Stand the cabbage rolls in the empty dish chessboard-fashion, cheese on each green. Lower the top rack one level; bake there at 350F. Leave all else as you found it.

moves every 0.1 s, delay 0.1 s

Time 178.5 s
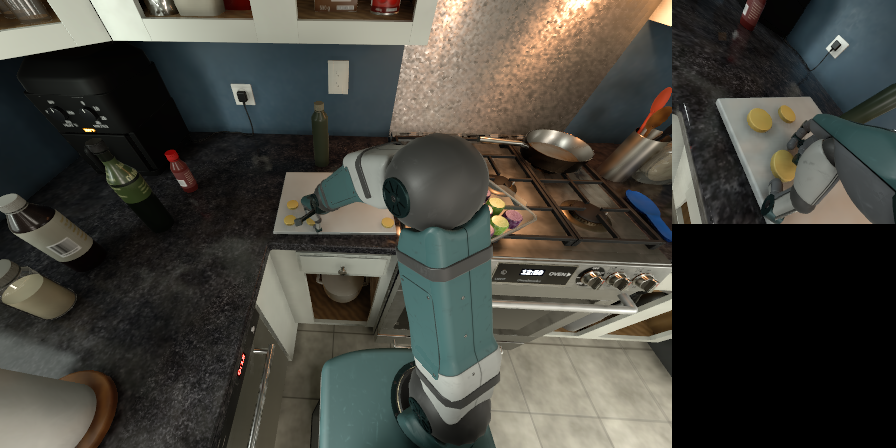C550 R481656382500600500456500590031t516515607i516579608m506543574e525544299 E500550

hold
Rt501504500i501495500
Ri501495500
Rt500503500i500495500
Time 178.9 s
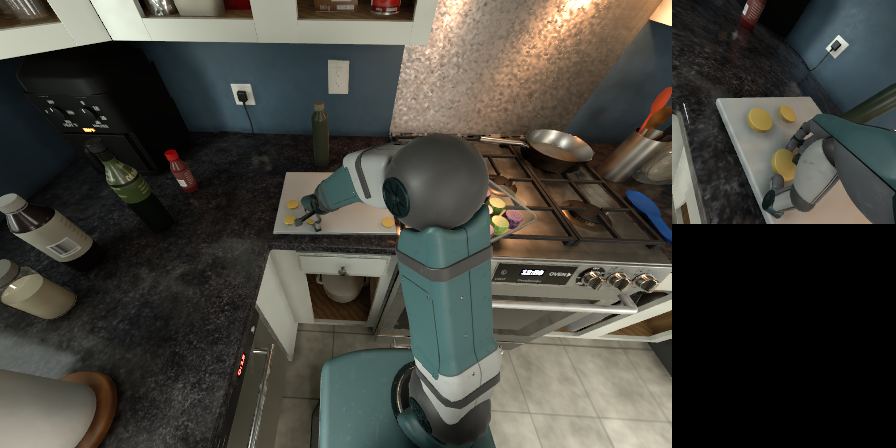C550 R481656382500600500456500590024t516520607i516573607m506543574e525544299 E500550

Rt500499500i500499500
Rt500501499i500498499m500500497
hold
Rt500504499i500497500m500500497
Rm500500497
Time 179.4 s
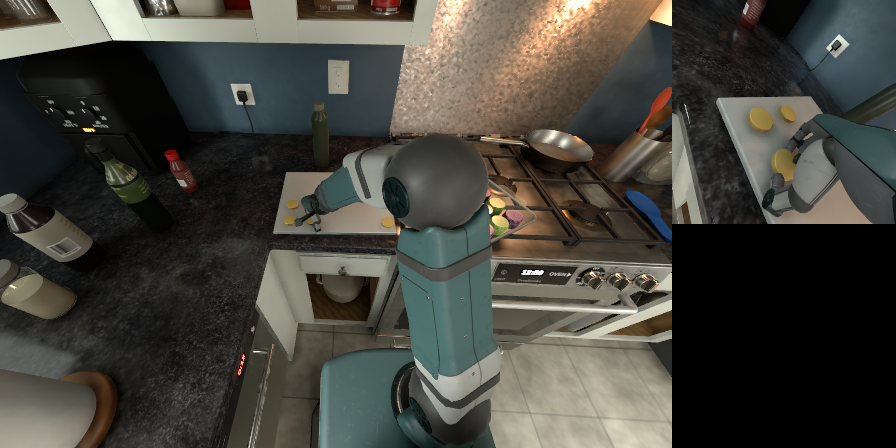C550 R481657382500600500456500590022t517521606i517571607m506544572e525544299 E500550

hold
Ri500496500m500500497
R501492500
R501476500m500500497
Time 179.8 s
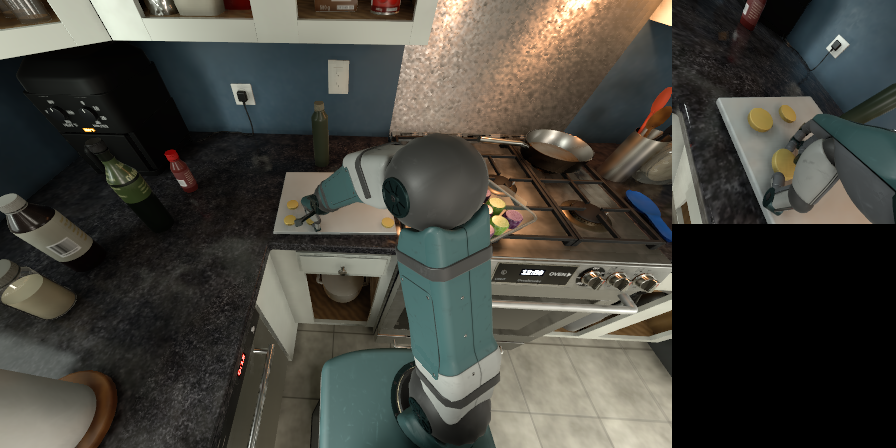C550 R481657382500600500456500590021t517522606i517571607m506544569e525544299 E500550

R501460500
R502450500
R510451499500502500500m500501498
R523459498500505500500
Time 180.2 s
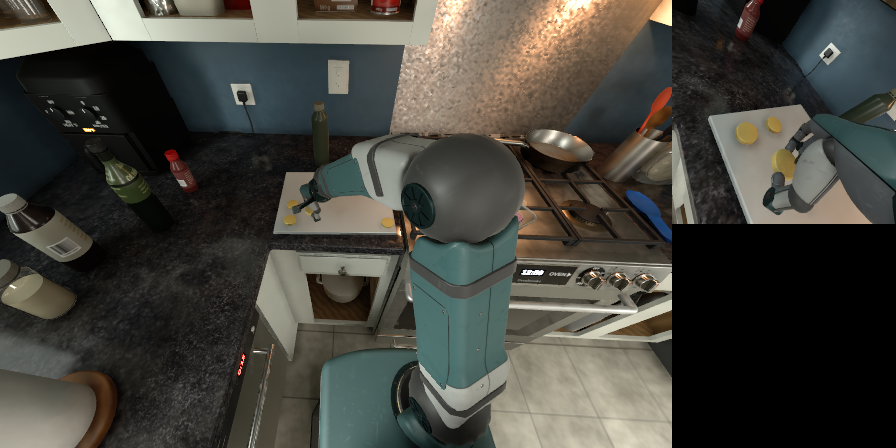C550 R481642382500600500456500590020t517522606i517571608m506544566e529540291 E500550

R537471497500507500500
R547486497500509500500
R552497497500510500500
R554500497499511500500
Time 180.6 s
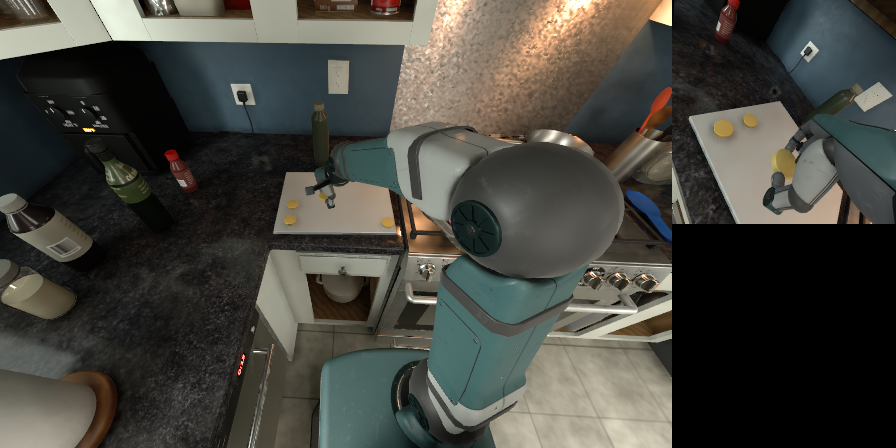C550 R495629381500600500466500594021t517522606i517571608m506545564e536536281 E500550

R555500496499512500500
R556501496500512499500
R557501497500512499500
R556501497500513499500
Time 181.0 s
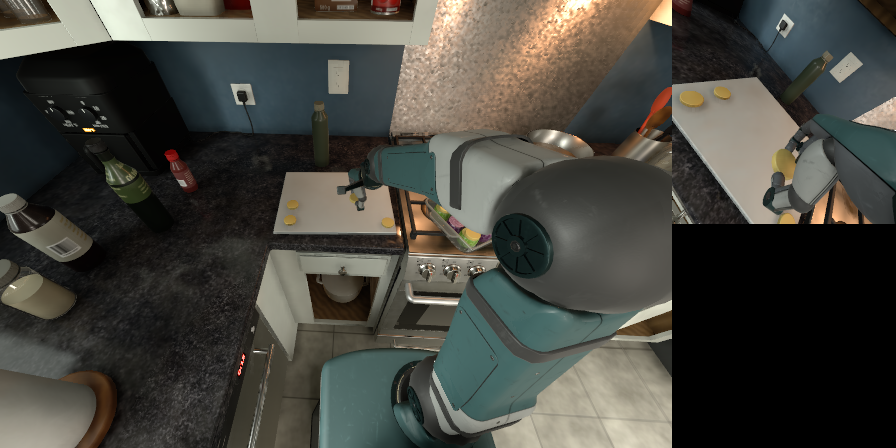C550 R518629379499600500482500598021t517522606i517571608m506545564e541534275 E500550

R557501496500513499500
R557501496500513499500
R557501496500513499500
R557501496500513499500
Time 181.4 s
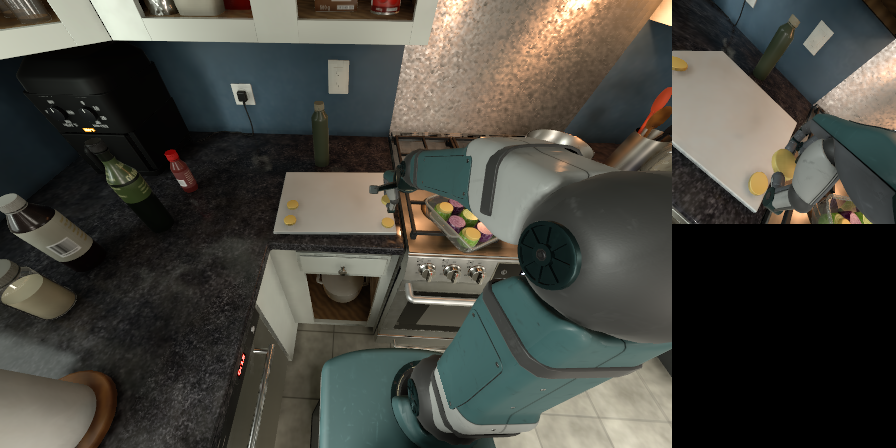C550 R543629377499600500503500600021t517522606i517571608m506545564e544534271 E500550

R557501496500513499500
R558501496500514500500
R558501496500514500500
R557501496500513499500
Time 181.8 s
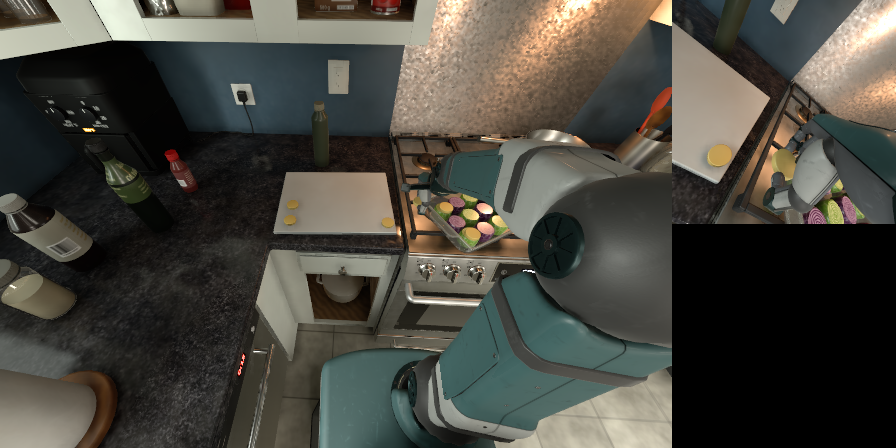C550 R566629375499600500523500597021t517522606i517571608m506545564e546534271 E500550

R557501495500512499500
R557501495500512499500
R554502495500511499500
R547505495500510499500
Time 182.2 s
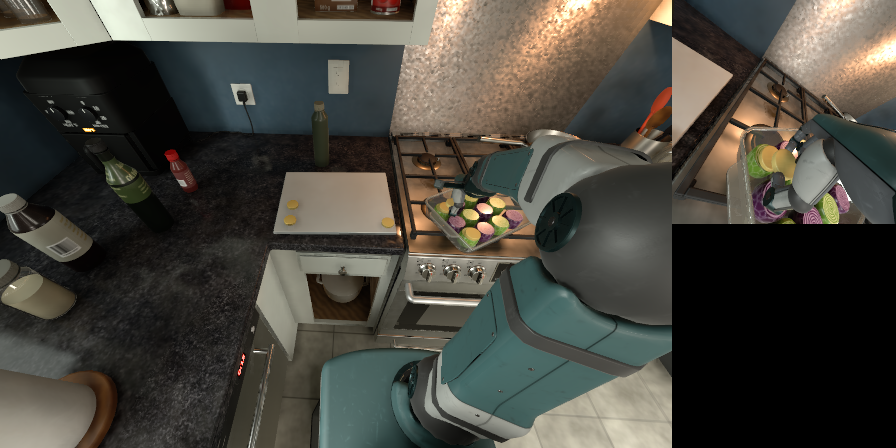C550 R586630374500600500539500592021t517522606i517571608m506545564e549534274 E500550

R534505496500507500500
R518503498
hold
R502500499500500499500
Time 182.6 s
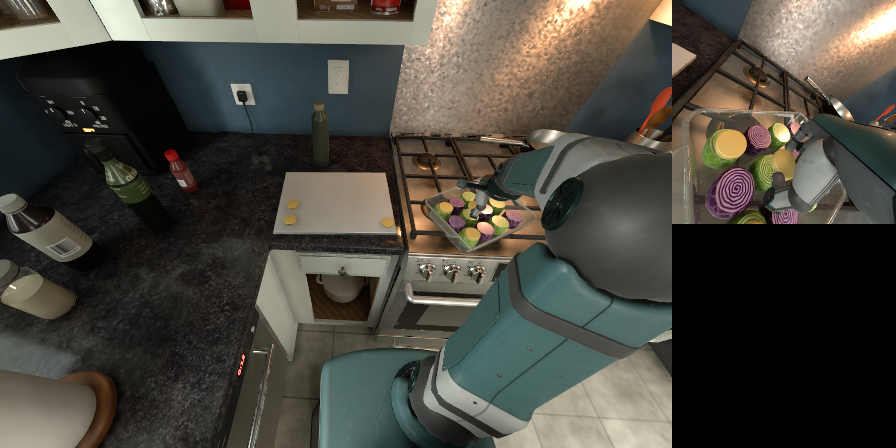C550 R599631373500600500548500588021t517522606i517571608m506545564e553535278 E500550

hold
hold
hold
R500509500
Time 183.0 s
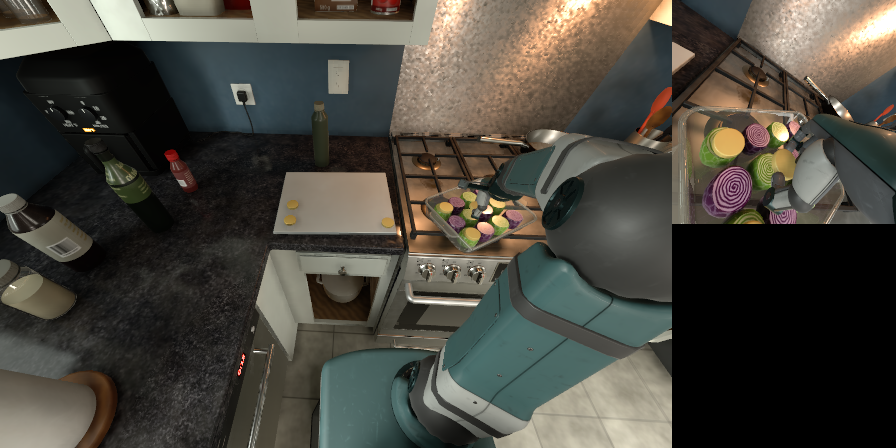C550 R600631372500600500548500588021t517522606i517571608m506545564e553535278 E500550

R500518500
R500518501
R499513501500500500500t500501500
R499507500i500499500
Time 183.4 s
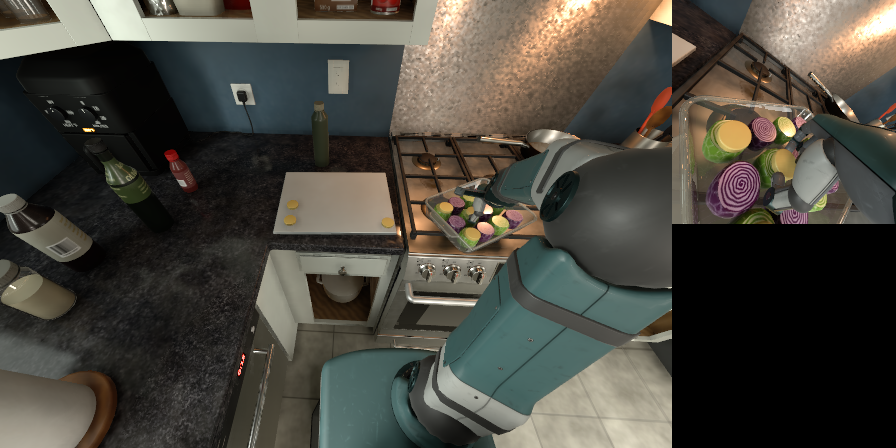C550 R600637372500600500548500588021t517522606i517571608m506545564e554536280 E500550

Rt500499500i500501500
R500501499t500497500i500503500
Rt499495500i500504500
hold
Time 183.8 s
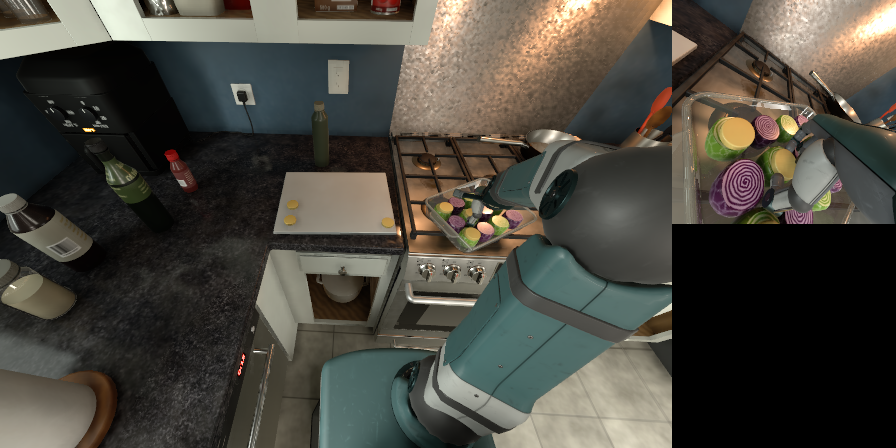C550 R600638372500600500548500588025t517519607i517573607m506545564e555536281 E500550

Rt499498499i499503500
hold
Ri499502500
Rm500499502
Rt500499500m500499506
Ri500499500m500499507
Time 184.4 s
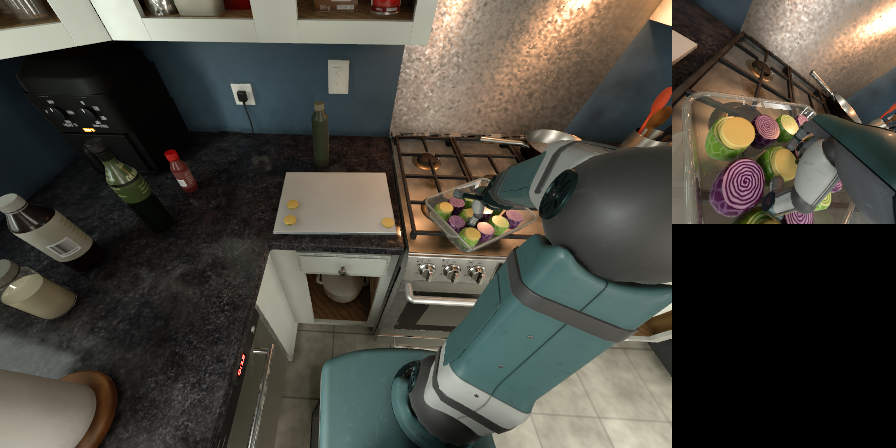C550 R600639372500600500548500588028t516518606i516577608m506544565e555536281 E500550

Ri500499500m500500506
R500497500m500500504
R500482501m500500503
R497468501500499500500t500497502i500503502
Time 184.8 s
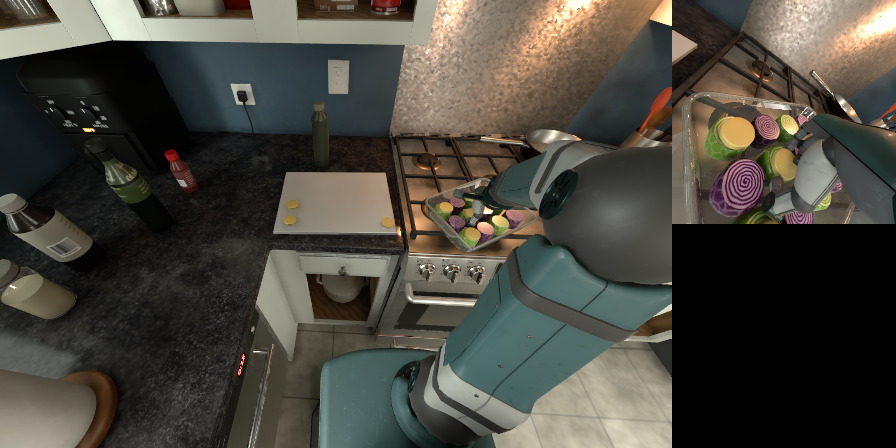C550 R600637372500600500548500588028t516517606i516576608m506543573e554536280 E500550

R482465501500496500500
R467471502500493500500
R455485503500490500500
R448498504500488500500
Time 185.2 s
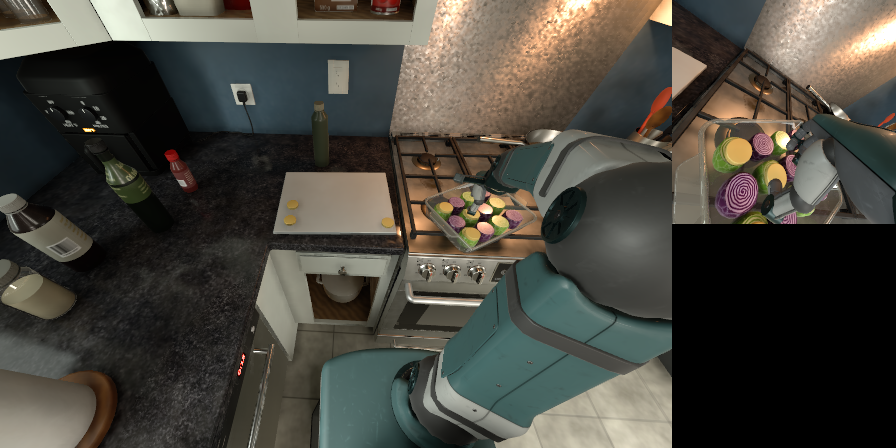C550 R590624373500600500541500591032t516514608i516579609m506543574e548534272 E500550

R445504505500488501500
R444505505500488501500
R443505505500487501500
R442505505500486500500
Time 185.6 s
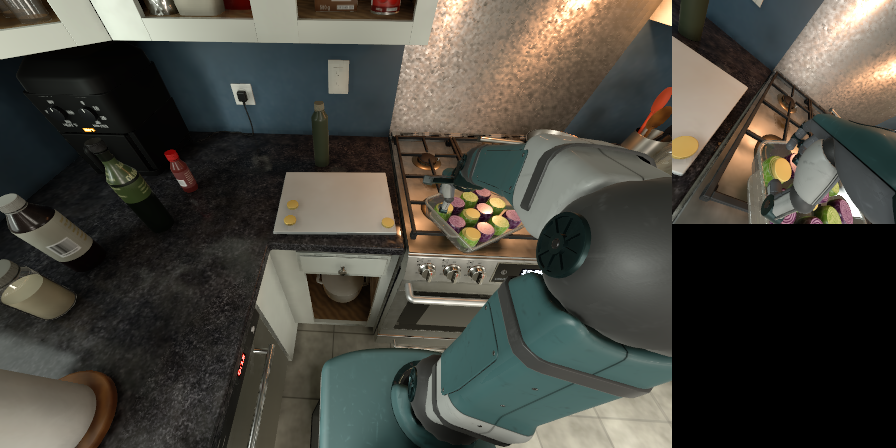C550 R571625374500600500526500597032t516514608i516579609m506543574e546534269 E500550

R442505505500486501500
R442505504500487501500
R442506504500487501500
R442506504500487501500
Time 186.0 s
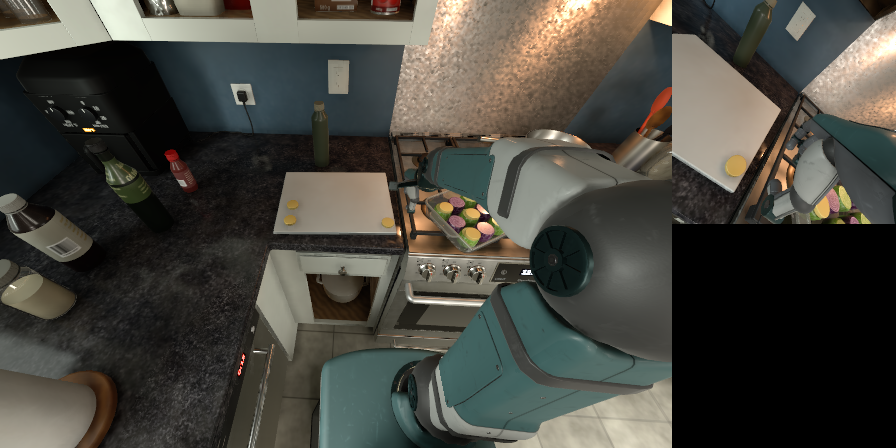C550 R548627376500600500506500600032t516514608i516579609m506543574e544534269 E500550

R442505505500487501500
R442504504500487500500
R441505504500487500500
R441505504500487501500
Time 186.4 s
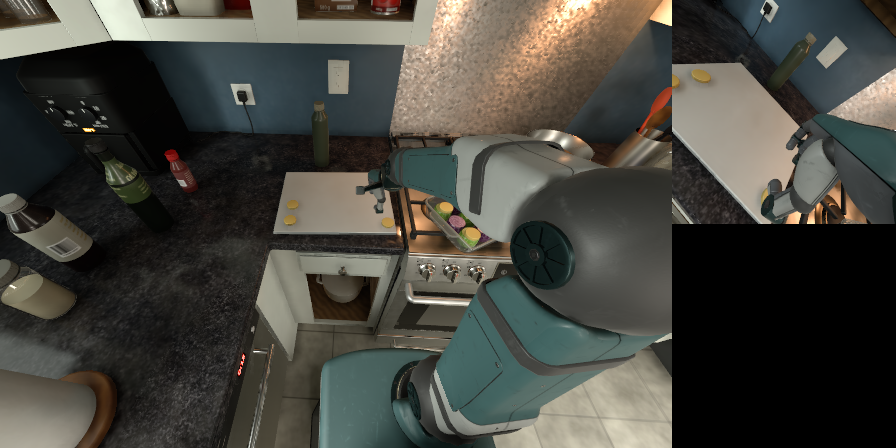C550 R522629378501600500484500599032t516514608i516579609m506543574e541534274 E500550

R442506503500488501500
R442505503500488501500
R442505503500489501500
R442505503500489501500
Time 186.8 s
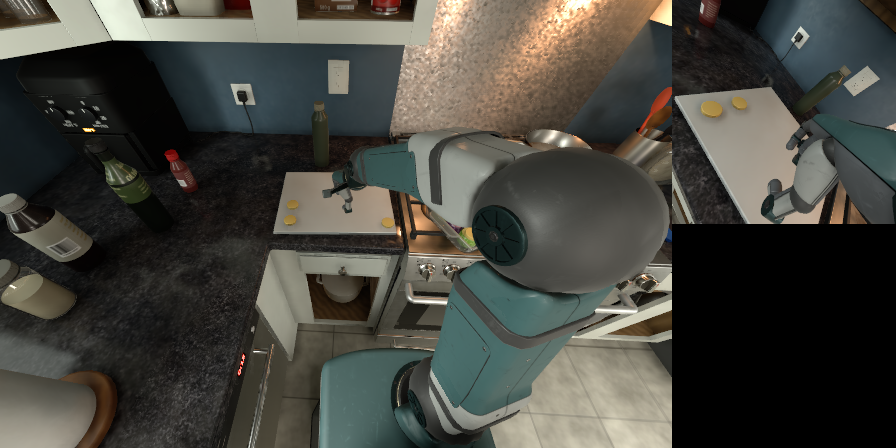C550 R501631379501600500469501595032t516514608i516579609m506543574e538535280 E500550

R442505503500489501500
R443506503500490501500
R445512503500491501500
R450519502501492501500
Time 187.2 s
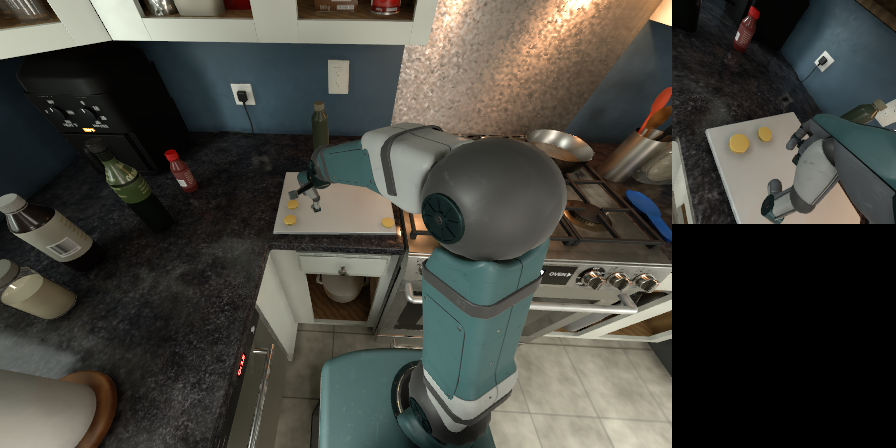C550 R475633381501600499453501588032t516514608i516579609m506543574e528540290 E500550

R465529501501494501500
R481534500
R493524500
R497509499
